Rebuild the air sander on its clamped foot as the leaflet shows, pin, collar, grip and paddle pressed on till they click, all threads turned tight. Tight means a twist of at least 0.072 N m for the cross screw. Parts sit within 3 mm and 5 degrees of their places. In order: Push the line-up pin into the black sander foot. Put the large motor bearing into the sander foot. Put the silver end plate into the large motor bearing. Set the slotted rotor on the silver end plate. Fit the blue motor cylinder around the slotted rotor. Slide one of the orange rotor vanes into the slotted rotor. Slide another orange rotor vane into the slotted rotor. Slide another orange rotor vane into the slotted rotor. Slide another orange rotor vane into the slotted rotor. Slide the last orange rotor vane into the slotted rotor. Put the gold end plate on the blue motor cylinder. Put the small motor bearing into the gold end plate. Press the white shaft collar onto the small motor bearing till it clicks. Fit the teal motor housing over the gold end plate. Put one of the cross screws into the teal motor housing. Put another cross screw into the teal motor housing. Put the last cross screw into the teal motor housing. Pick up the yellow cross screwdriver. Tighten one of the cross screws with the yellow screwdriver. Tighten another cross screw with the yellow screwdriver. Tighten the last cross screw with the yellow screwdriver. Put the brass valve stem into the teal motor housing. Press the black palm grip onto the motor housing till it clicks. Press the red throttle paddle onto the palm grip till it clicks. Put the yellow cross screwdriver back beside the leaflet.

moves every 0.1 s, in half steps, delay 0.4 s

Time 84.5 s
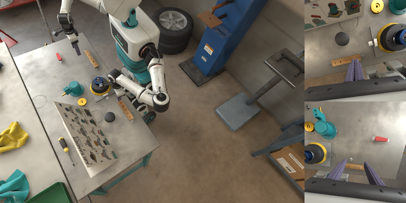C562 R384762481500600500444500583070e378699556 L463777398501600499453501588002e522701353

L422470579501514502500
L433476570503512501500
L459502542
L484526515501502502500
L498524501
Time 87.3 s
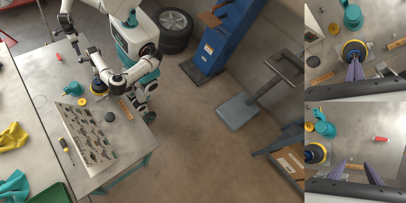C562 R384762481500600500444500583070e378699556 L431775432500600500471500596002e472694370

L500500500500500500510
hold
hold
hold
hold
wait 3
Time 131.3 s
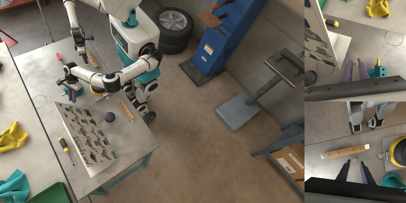C562 R395787481500600500524500403038e377693549 L391781392481594470414499552020e465698375

L569462576501534497500
L569462576501534497500e515466505
L562468570501530497500e509468507
L552480559499526498500e501478508
L531504535499516498500
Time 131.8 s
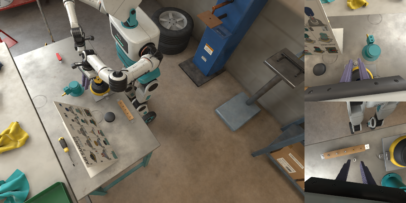C562 R395787481500600500524500403038e377693549 L410770413473594478436500577020e473688371

L511524513
L501520502502500499500
hold
L500500500
hold
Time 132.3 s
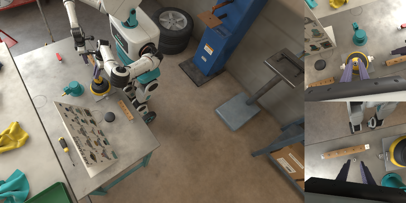C562 R395787481500600500524500403038e377693548 L425764429469594484457501590020e475681373

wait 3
L500502500
L501506502
L501510502
L500510500
L500510500
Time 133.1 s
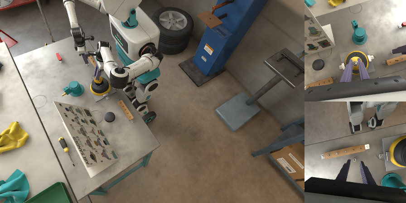C562 R395787481500600500524500403038e377693548 L425766429469594485457500590020e474683373

L501512502
L501512502
L500512500
L498510501
L498510501
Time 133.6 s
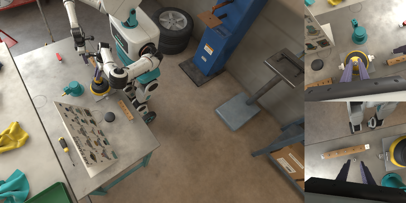C562 R395787481500600500524500403038e377693548 L425769429469594485457500590020e473684373

hold
hold
L500502500500500500511
hold
hold
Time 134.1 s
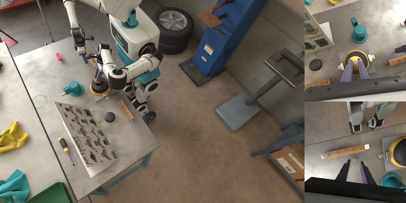C562 R396787481500600500524500403038e377693548 L425772429469594485457500590020e472686373

hold
L500502500
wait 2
R498516501500502500500 L503482497
R496532501500504500500 L512464491501500497500
R494544502 L539464467505500491500
R496548501 L568474445509500484500e591496447
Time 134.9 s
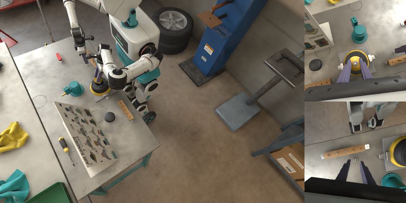C562 R395787481500600500524500403038e377693548 L425772430469594485457500590031e472686373

R500542500e493538499 L587478431510500481500e614502441
R500534500 L595478425511500478500e627514447
R498520501498502501500 L597478425510500477500e632522458
R498506501498502501462 L596478427510500477500
R501498502500500500500 L591480431508500477500
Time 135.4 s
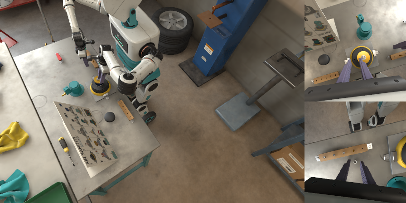C562 R395797481500600501523500403038e376697547 L435764421477597489457500590031e485684366

R500498500 L580486440507500480500
L549508461504500488500
L519528484
L505524496499500496500
hold
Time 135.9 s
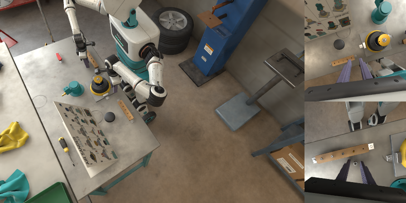C562 R395800481500600500522500402036e375702547 L461758401496600499457499590031e520690355

hold
hold
hold
hold
hold
R500480500
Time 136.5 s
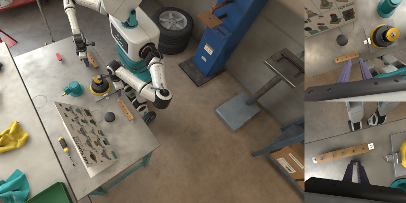C562 R394800481500600500522500402015e375701547 L465762398500600500457500590031e527695355

R501458497
R507434491500498500500
R515420479500496500500
R529420454500494500500e501452459
R544432431502490499500
R553448417502486499500
R557460411499486498500
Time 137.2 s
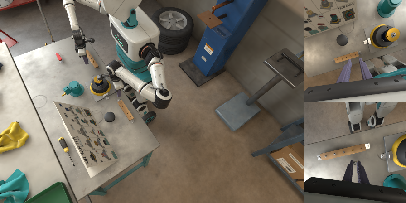C562 R395789480500600499523499403015e376698548 L465762398500600500457500590031e527695355

R558464408499486498500
R560466407497486499500e523476396
R560466407498486501500
R556466409498486501500
R553472417497488499500
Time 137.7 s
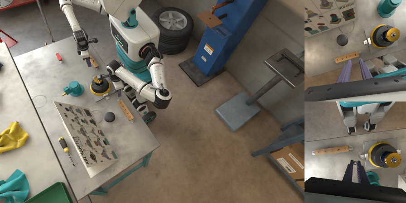C562 R408773459500600501533501406015e377687527 L465762398500600500457500590031e527695355

R547482428497490499500
R529502454500492500500
R511522478
R501520493
R500508500497500499500
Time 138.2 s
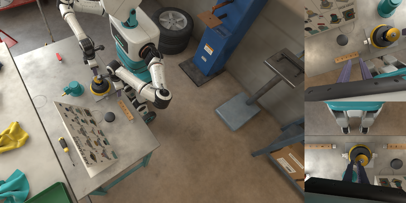C562 R424765435500600500545500411015e385682500 L465762398500600500457500590031e527695355

hold
hold
hold
hold
hold
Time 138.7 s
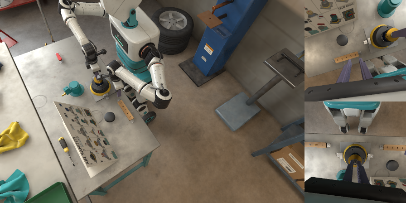C562 R427768430500600500547500412015e388684492 L465762398500600500457500590031e527695355

R500502500
R500504500
R500508500
R500510500
R501512502
R501512502
R500510500
hold
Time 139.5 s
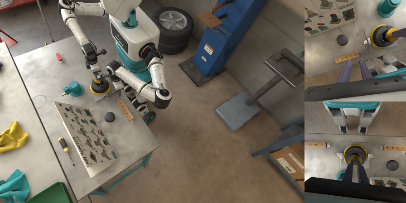C562 R427769430500600500547500412015e388685492 L465762398500600500457500590031e527695355

hold
R500500500
hold
R500504500
R500508500
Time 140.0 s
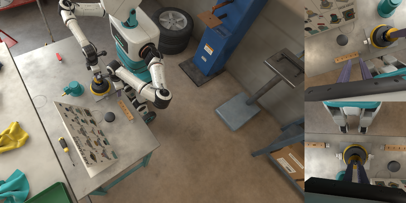C562 R427771430500600500547500412015e387686492 L465762398500600500457500590031e527695355

R500514500
R500520500
R500524500
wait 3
R500512500
R500502500
R500498500
R500496500
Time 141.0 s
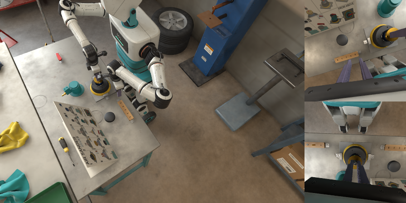C562 R427772430500600499547500412015e387686492 L465762398500600500457500590031e527695355

hold
hold
hold
R500498500
R500500500500500500510
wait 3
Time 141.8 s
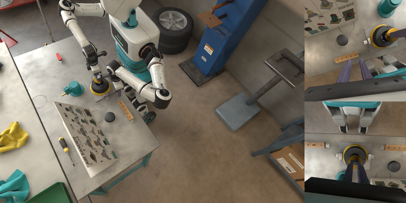C562 R427772430500600500547500412015e387686492 L465762398500600500457500590031e527695355

hold
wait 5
R498484501
R494466500500498500510
R470460499500492500500
R441466498500486500525
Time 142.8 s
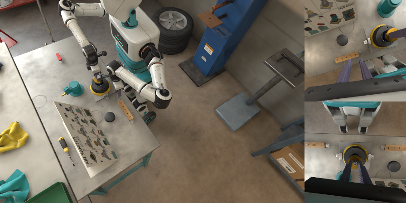C562 R427771430500600500547500412025e387686492 L465762398500600500457500590031e527695355

R415486497500480500500
R400506497501474502531
R393514497501472502500
R393516497500474500514
R393514495500474500500e487520516
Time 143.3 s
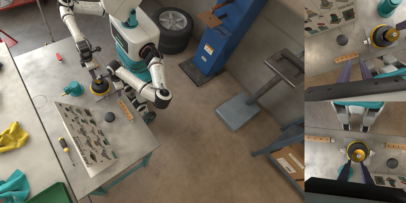C562 R418763430500600500554500416044e386684496 L465762398500600500457500590031e527695355

R393514495501472502515
R393514497501472502500
R395514497498474501510
R406518497498476501500
R423522496499480503500
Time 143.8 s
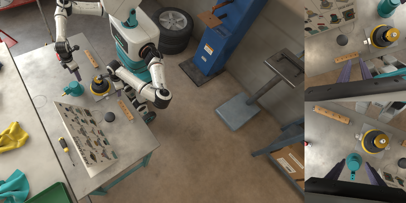C562 R388767429500600500574500433088e380691503 L465762398500600500457500590031e527695355

R455526496499488503500
R484528498
R496518500501498502500
hold
hold
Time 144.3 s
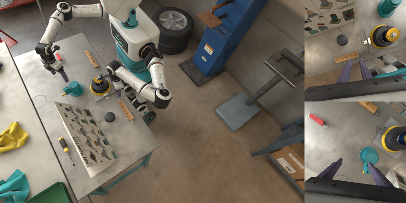C562 R363772429501600500587500450103e379698502 L465762398500600500457500590031e527695355

hold
hold
hold
hold
R517498495500494500500
R537492490500488500500
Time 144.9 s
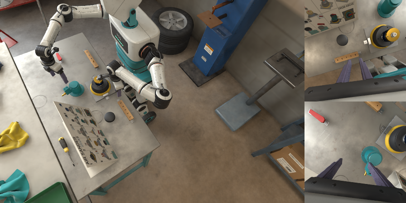C562 R362775429500600500587500451103e379700501 L465762398500600500457500590031e527695355

R556486484500482500500
R572484480500476500500
R575488479500472500500
R570496481500474500500
R545512489499484498500
R519524494499494498500
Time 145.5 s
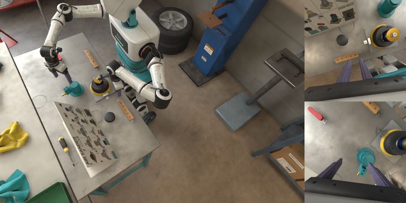C562 R372773426500600500592500461103e380699500 L465762398500600500457500590031e527695355

R504520499
R500506500
hold
hold
hold
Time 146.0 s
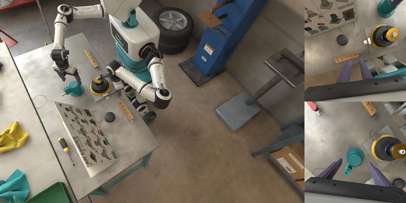C562 R384775422500600500597500476103e381698497 L465762398500600500457500590031e527695355

hold
R500500500
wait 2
R500522500
R500544500
R500556500
R500558500
R500554500e500520496
R500542500
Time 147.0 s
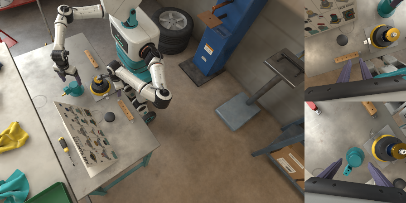C562 R384777422500600500597500476103e381700497 L465762398500600500457500590031e527695355

R500522500
R500508500
hold
hold
R500500500500500500460
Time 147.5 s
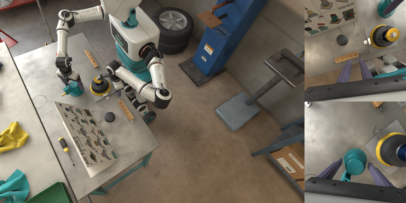C562 R384792422500600500597500476103e381706495 L465762398500600500457500590031e527694355

R500500500500500500460
R500498500500500500460
hold
R500500500500500500460
R500500500500500500490
R500500500500500500490
R500500500500500500490
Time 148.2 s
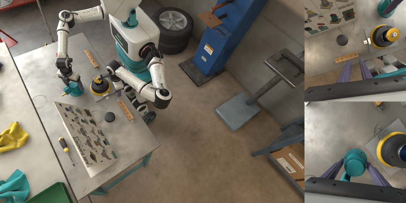C562 R384793422500600500597500476082e381707495 L465762398500600500457500590031e527695355

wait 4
R500480500
R500456500
R499424498
R503402501500502500500
R509388501500508500500
R520388501500520500500
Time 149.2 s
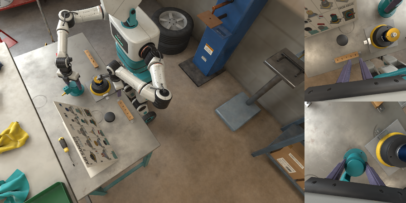C562 R384790422500600500597500476071e381706495 L465762398500600500457500590031e527695355

R540408503500544500500
R561434506500564500500
R570460509500572500500
R570478509500574500500e517462495
R569492507500576500500e519466493
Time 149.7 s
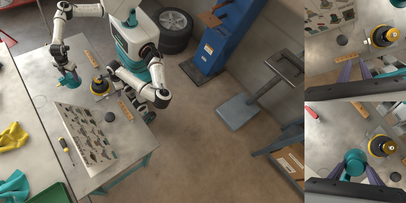C562 R387763423500600500593500464071e382693498 L465762398500600500457500590031e527695355

R569496507500576500500e518472491
R570496509502574499500e519472488
R569496507499574498500e523470487
R568496508500576500500e525466488
R568498509500574500500e528468484
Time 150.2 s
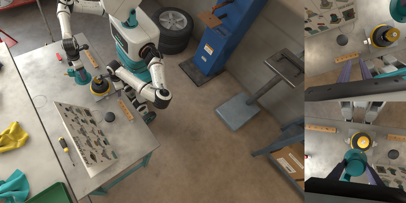C562 R406755425499600500548500412071e386682497 L465762398500600500457500590031e527695355

R563500507500568500500e530470484
R556504506500560500500
R538516504499540498500
R519526503500520500500
R505520502502508499500
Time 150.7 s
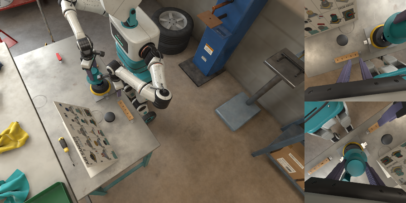C562 R425755427499600500480500402071e392674494 L465762398500600500457500590031e527695355

hold
hold
hold
hold
hold
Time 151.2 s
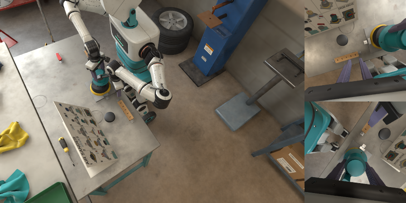C562 R432760428500600500455500411071e397671490 L465762398500600500457500590031e527695355

hold
R482498509
R466500518
R470510516
R484520509
R494516502
hold
R500498500500498500500
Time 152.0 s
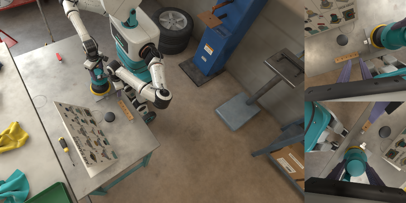C562 R429760429500600500455500411071e394672493 L465762398500600500457500590031e527695355

hold
hold
hold
R500502500
R501508502
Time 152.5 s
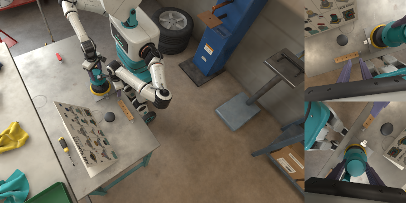C562 R426763430500600500455500410071e393673494 L465762398500600500457500590031e527695355

R501510502
R500508500
R500508500
R500510500
R501510502
R501508502
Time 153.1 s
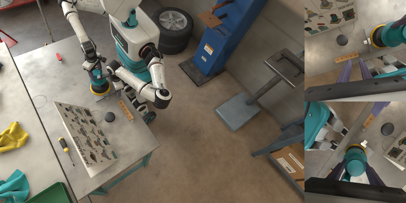C562 R426765430500600500456500410071e393674493 L465762398500600500457500590031e527695355

R500508500
R500510500
R500510500
R500508500
R502508499
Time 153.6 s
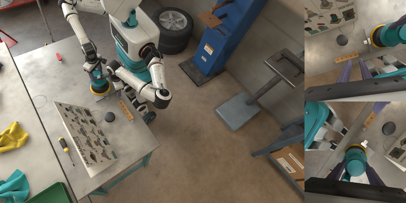C562 R426768431500600500456500410071e392675493 L465762398500600500457500590031e527695355

R502508499
R500508500
R500510500
R500510500
R501510502
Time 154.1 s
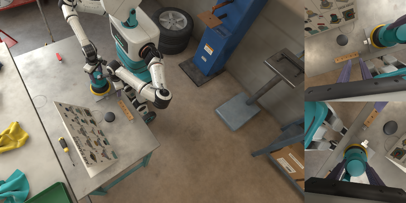C562 R427771430500600500456500410071e392676492 L465762398500600500457500590031e527695355

R501508502
R500508500
R500508500
R500508500
R500506500
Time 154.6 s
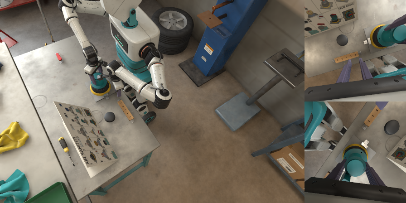C562 R427774430500600500456500410071e392678491 L465762398500600500457500590031e527695355

hold
hold
R500502500500500500513
hold
hold
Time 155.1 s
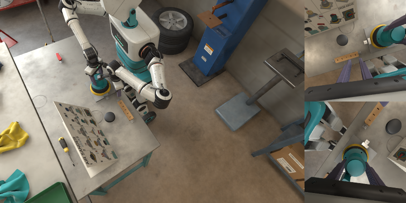C562 R427777430500600500456500410071e392679490 L465762398500600500457500590031e527695355

hold
hold
hold
hold
hold
R500478500
